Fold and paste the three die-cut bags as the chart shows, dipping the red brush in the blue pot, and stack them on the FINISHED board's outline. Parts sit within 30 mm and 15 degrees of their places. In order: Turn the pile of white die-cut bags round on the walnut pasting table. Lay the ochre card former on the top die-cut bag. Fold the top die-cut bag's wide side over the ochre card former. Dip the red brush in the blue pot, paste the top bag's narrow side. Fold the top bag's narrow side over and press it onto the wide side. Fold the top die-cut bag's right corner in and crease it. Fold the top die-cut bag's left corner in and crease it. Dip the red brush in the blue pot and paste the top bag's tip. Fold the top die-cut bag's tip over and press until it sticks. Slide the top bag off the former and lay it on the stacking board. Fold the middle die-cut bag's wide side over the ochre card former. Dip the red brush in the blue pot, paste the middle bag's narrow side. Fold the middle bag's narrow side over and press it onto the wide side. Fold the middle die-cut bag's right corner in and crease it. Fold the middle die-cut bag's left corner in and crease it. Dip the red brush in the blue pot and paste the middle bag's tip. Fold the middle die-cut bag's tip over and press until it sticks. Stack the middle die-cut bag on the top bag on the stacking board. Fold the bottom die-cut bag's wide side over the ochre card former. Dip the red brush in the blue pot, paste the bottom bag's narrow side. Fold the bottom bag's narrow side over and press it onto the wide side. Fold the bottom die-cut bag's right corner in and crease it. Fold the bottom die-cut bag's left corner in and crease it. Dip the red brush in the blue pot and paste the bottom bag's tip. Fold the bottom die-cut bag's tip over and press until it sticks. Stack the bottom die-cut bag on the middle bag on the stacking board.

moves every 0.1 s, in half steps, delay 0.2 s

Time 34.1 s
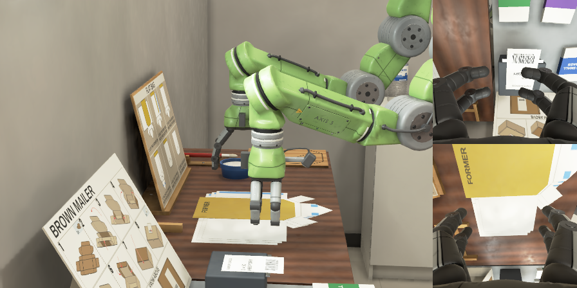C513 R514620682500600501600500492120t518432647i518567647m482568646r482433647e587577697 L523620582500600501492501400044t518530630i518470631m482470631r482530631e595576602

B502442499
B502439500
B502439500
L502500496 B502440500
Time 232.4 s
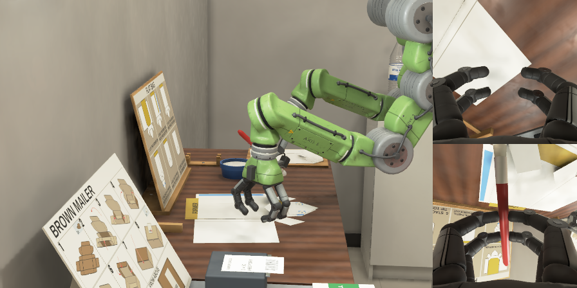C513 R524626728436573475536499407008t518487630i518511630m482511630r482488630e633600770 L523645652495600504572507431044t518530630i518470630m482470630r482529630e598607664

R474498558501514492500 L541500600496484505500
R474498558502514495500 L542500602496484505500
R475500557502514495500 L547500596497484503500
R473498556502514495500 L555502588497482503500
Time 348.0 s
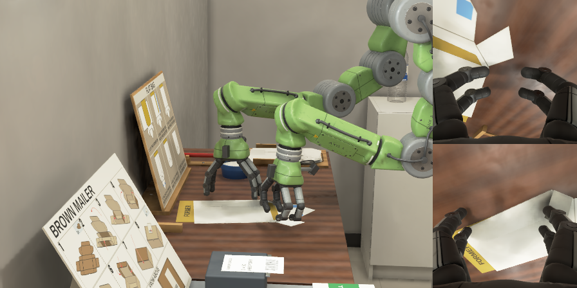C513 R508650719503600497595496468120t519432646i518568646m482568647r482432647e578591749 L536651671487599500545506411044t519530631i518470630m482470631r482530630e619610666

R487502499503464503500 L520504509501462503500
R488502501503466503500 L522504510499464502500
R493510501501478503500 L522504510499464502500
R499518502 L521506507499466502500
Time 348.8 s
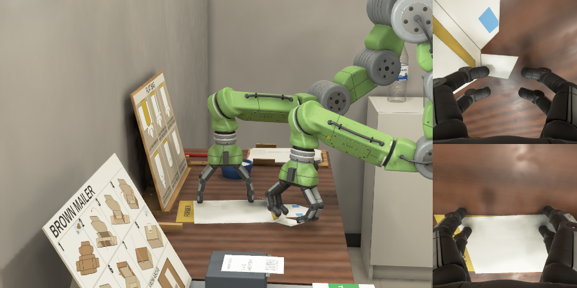C513 R503654719500600500600500505120t519432646i518568646m482568647r482432647e575591747 L544654674486599492582507444044t519530631i518470630m482470631r482530630e626610663

hold
L500502500
hold
L500502500
Rm500499501
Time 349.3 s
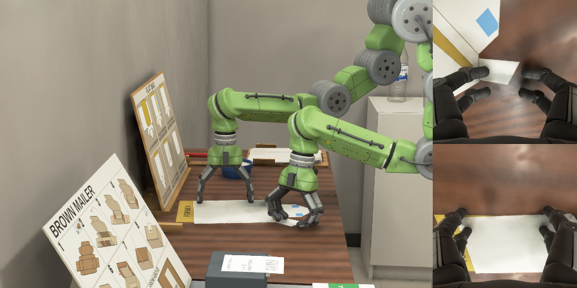C513 R503654719500600500600500505120t519432646i518568646m482568646r482432647e575591747 L544657675487599493583507444044t519530630i518470630m482470631r482530630e626610663

L499502506499498502500
R504508502 L500502511
L497502512
R504508500 L495500511501500503500t500500501
L498496505508500512500
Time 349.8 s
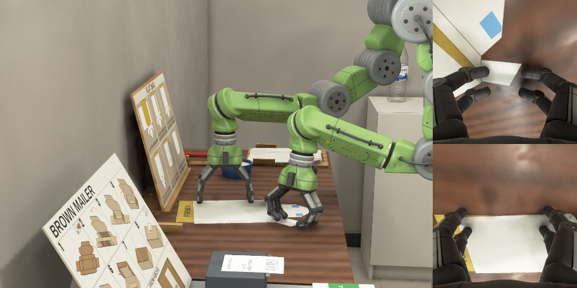C513 R503654719500600499600500505120t519432646i518568646m482569647r482432647e575591747 L544657676486599492583507445044t519530630i518470630m482470631r482530630e626610663

L501490503514500522500t500499501
L503486503514500522500
Rm500498500 L500484504510500516500
L498486504505500509500
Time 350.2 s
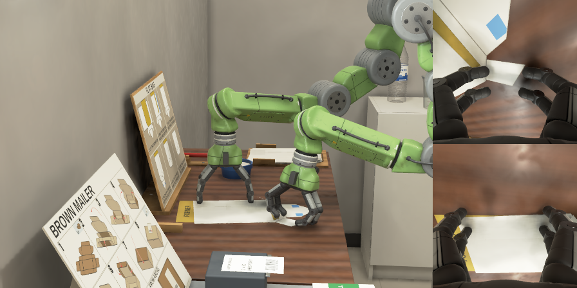C513 R503654719500600499600500505120t519432646i518568646m482569647r482432647e575591747 L543656677477597498582518446046t519532631i518470630m482470631r482530630e630610662

L498488504
L495484506500500500500
Rm500498501 L491478509499500497500
L489474510497500497500
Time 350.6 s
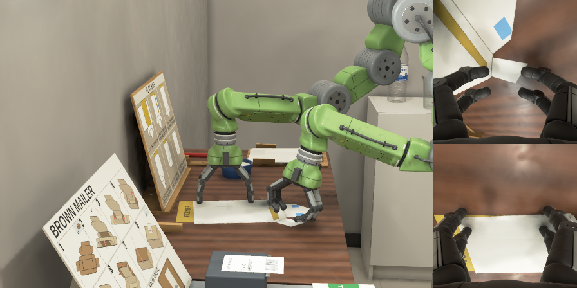C513 R503654719500600499600500505120t519432646i518568646m482568646r482432647e575591747 L543653678472596502581524446044t519530631i518470630m482470631r482530630e634609661

L486476511496500494500
Rr500501500 L484478515496500494500
L482480516496500494500
L478484519496502494500
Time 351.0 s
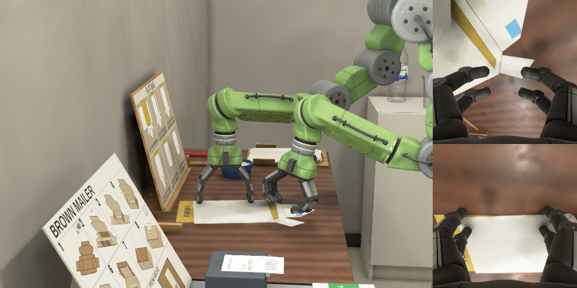C513 R503654719500600499600500505120t519432646i518568646m482568646r482432647e575591747 L540648680475597500581521446044t519530631i518470630m482470631r482530630e628610662

L473486521496506494500
Rm500497501 L475492522497510497500
L477498522497510497500
L478508525499510497500
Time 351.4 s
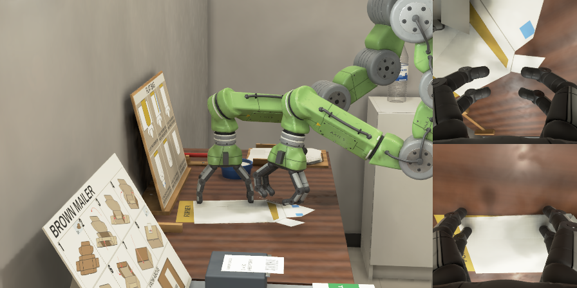C513 R503654719500600499600500505120t519432646i518568646m482569646r482432646e575591747 L535645684479598497581516443044t519530631i518470630m482470631r482530630e618610664

L476516524500510500500
L479524521501510503500
Rm500497502 L483528519503508503500
Rm500496502 L486526516506504507500
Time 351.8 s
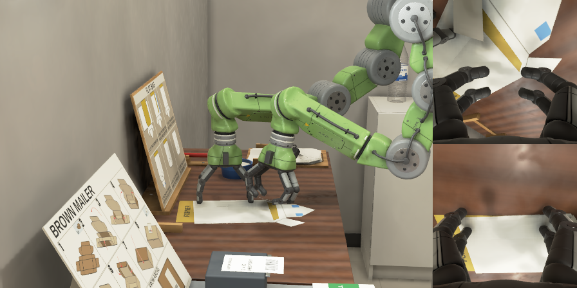C513 R503654719500600499600500505120t519432646i518568646m482569646r482432646e575591747 L530647689480598498576514437044t519530631i518470630m482470631r482530630e611611666

Rr500501501 L487522514506502507500
L491520509505500504500
L496518505
R504508502 L500512500
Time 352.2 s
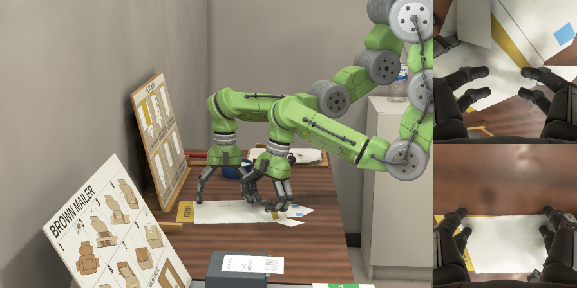C513 R503654719500600499600500505120t519432646i518568646m482568647r482432646e574591747 L526653693477597501574519435044t519530631i518470630m482470631r482530630e611612666

hold
Rm500496501
hold
L503494499
L510474492496496498500
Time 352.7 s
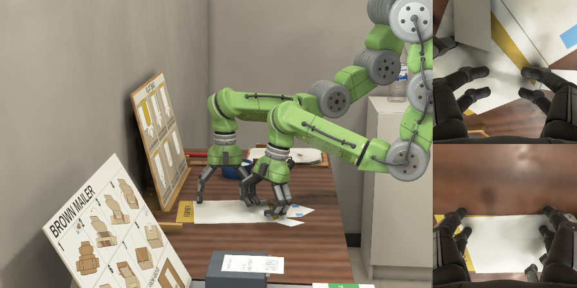C513 R503654719500600499600500505120t519432646i518568646m482568647r482432647e575591747 L526655693477597502574519435044t519530631i518470630m482470631r482530630e611612666

L522454479495494496500
L541460462494492493500
L560478446494490493500
Rm500495501 L567488438494490493500
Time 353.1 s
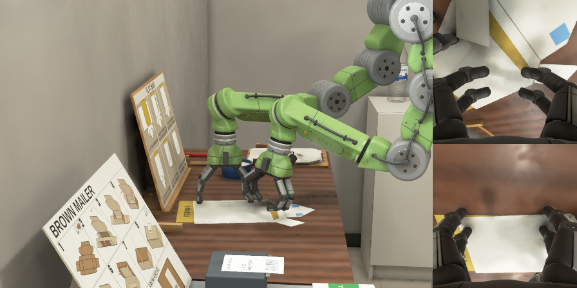C513 R503654719500600499600500505120t519432646i518568646m482569647r482432647e575591747 L528650691478597500576517437044t519530631i518470630m482470631r482530630e612611666

L564498441494490493500
L546524457494490493500
L526550477495492491500
L510548492496494494500
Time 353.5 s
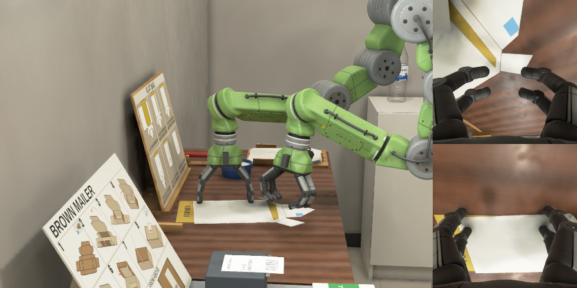C513 R503654719500600499600500505120t519432646i518568646m482568647r482432647e575591747 L540646680482598496580512441044t519530631i518470630m482470631r482530630e623610663

L503532499
L499518502
L499512502
hold
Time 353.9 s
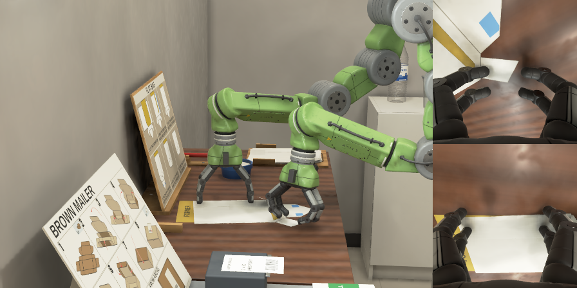C513 R503654719500600499600500505120t519432646i518568646m482568646r482432647e575591747 L545655675487599492583507445044t519530631i518470630m482470631r482530630e626610663

L502502501
Rr500502500
Lt500501500
hold
R504506502 L498502504
Rr500502501 L497500507
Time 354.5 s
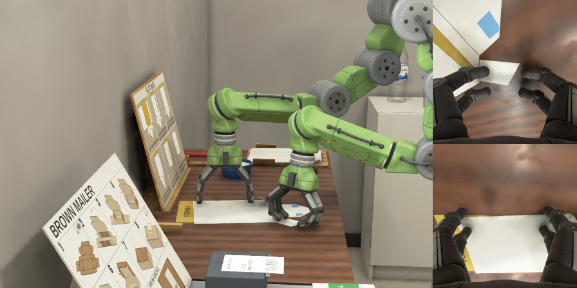C513 R503654719500600499600500505120t519432646i518568646m482568646r482432646e574591747 L545657675487599492583507445043t519530630i518470630m482470631r482530630e626610663

Rm500495502 L496500509
L496500509501500503500t500500501
L498494505508500512500
L501488503514500522500t500499501
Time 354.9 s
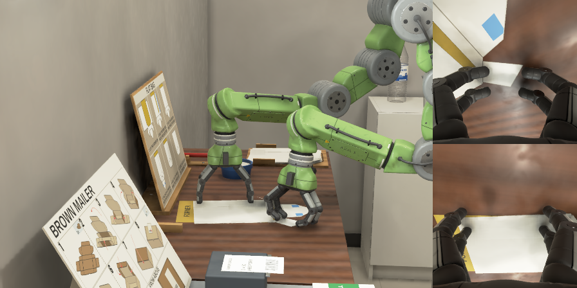C513 R503654719500600499600500505120t519432646i518568646m482568646r482432646e574591747 L544657677487599492583507445044t518531630i518470630m482470631r482530630e625610663

Rr500502501 L502486501514500522500
L501484503509498515500t500497500
Rm500495501 L498486504505498509500
Rr500503501 L498488504t500500499
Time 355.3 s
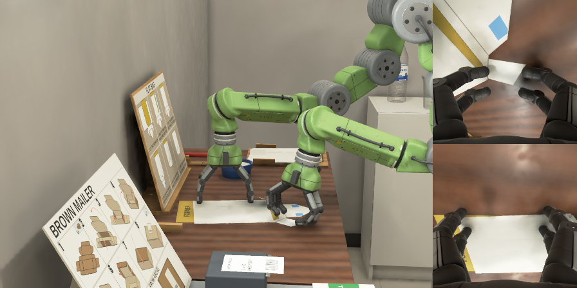C513 R503654719500600499600500505120t519432646i518568646m482568647r482432646e574591747 L543655677476597500582520446045t518531631i518470630m482470631r482530630e632609662

L495484506498500499500
L491478509497500497500
L488476512497500497500
L487476514497500497500
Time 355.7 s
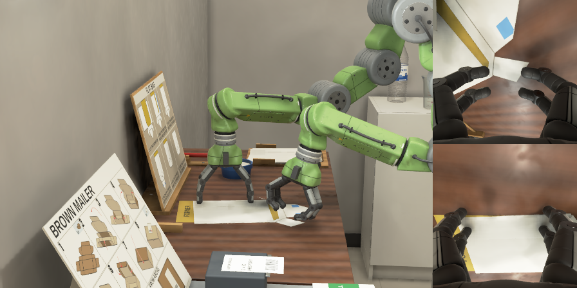C513 R503654719500600499600500505120t519432646i518568646m482568646r482431646e575591747 L542651678473596501581523447044t518530630i518470630m482470631r482530630e633609661

Rm500494502 L484478515496500494500
L482480516496502494500
L478484519496504494500
L474486519496508494500
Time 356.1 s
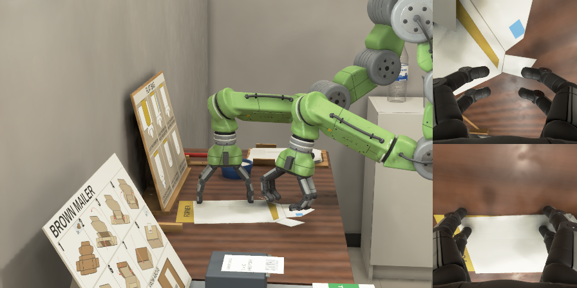C513 R503654719500600499600500505120t519432646i518568646m482568646r482432646e575591747 L539647681476597499582519446044t518530630i518470630m482470631r482530630e626610662

Rr500504501 L475492522498508495500
L477498522497510497500
L478508525498510499500
L476516524500510500500
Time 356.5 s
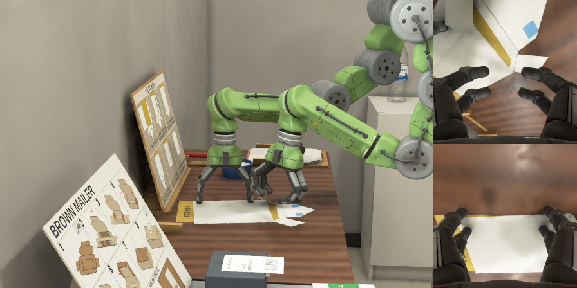C513 R503654719500600499600500505120t519432646i518568646m482568646r482432646e575591747 L534645685480598498580515442044t518530630i518470630m482470631r482530630e616610665

Rr500504502 L479524523502508501500
L483528519503508503500
L485526518506506507500
Rm500494502 L487522514506502507500
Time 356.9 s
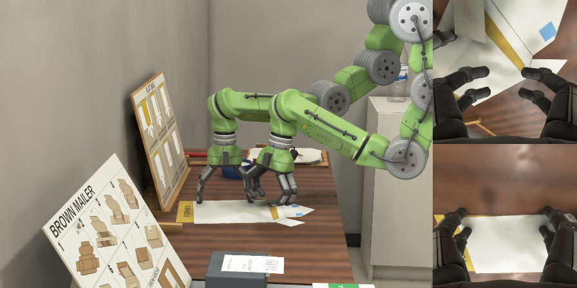C513 R503654719500600499600500505120t519432646i518568646m482568646r482432647e575591747 L529649690480598499576515436044t518530630i518470630m482470631r482530630e610611666

L491520509
L497518503501500503500
Rr500504501 L499512502
hold
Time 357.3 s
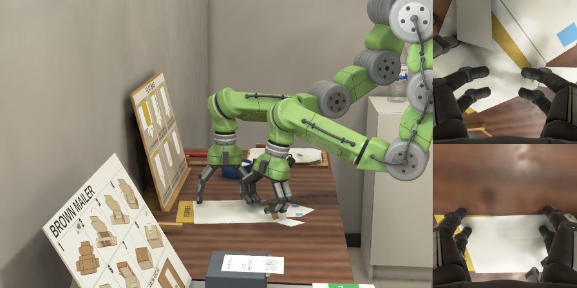C513 R503654719500600499600500505120t519432646i518568646m482568647r482432647e575591747 L526654693477597502574519435044t518530630i518470630m482470631r482530630e611612666

hold
hold
L513472491499496497500
L525450478496492494500
L542458460494490493500
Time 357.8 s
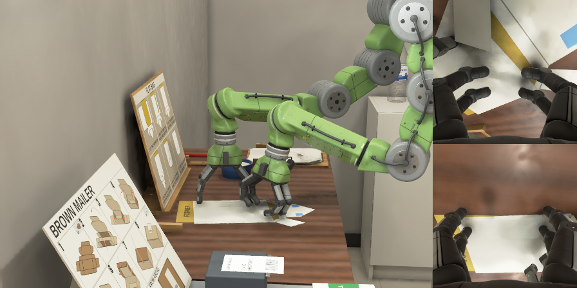C513 R503654719500600499600500505120t519432646i518568646m482568647r482432647e575591747 L526655693476597502574519435044t518530630i518470630m482470631r482530630e611612666

Rm500493502r500504500 L558480445494490493500
L567488438494490493500
L566496442494490493500
L548522458494490493500
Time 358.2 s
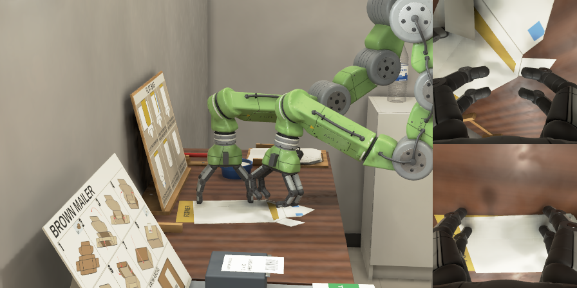C513 R503654719500600499600500505120t519432646i518568646m482568647r482432647e575591747 L534647685480598498578514440044t518530630i518470630m482470631r482530630e616611665

L527548475494492493500
L511548490496494494500
L503532499
Rr500503501 L501520503
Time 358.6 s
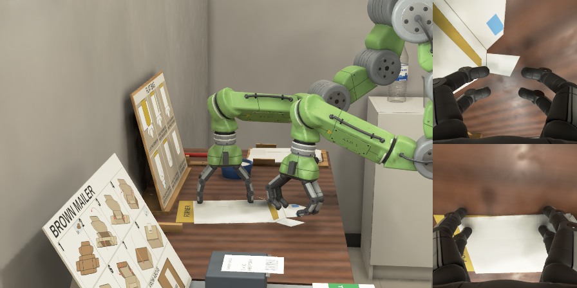C513 R503654719500600499600500505120t519432646i518568646m482568647r482432646e574591747 L545652675485599493583509444044t518530630i518470630m482470631r482530630e626610663

Rr500502502 L501512503
L501506503
hold
Rm500494501 Lt500500501
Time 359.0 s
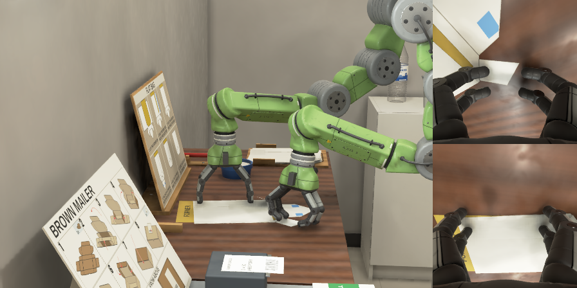C513 R503654719500600499600500505120t519432646i518568646m482568647r482433646e574591747 L545657675487599492584507446044t518530630i518470630m482470631r482530630e626610663

L500500500
hold
L497502503
L495502506
R502506501r500502500 L494502508
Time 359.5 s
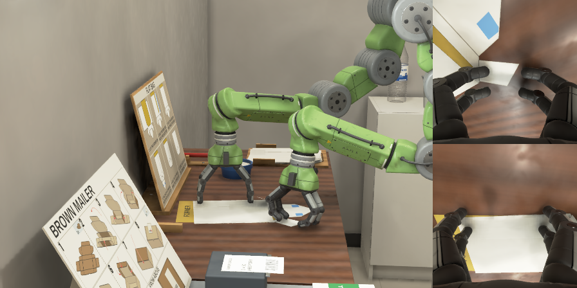C513 R503654719500600499600500505120t519432646i518568646m482567646r482433647e575591747 L545657675487599493584507445044t518530630i518470630m482470631r482530630e626610663

L494500508501500503500
L498496505508500512500
Rm500495502 L501490503512500521500t500499501
Rr500501501 L501486503512500521500
